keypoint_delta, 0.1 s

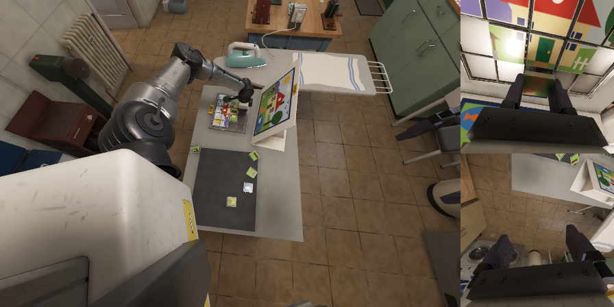R 317 225 73, 0 100 0, -26 0 97, 94. L 76 771 583, 0 100 0, 15 0 99, 45. Base. Head 75 69. Camera 813, 0 93 36, 100 0 0

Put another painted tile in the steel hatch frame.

R500500500 L501505501499500489501500507 E500500
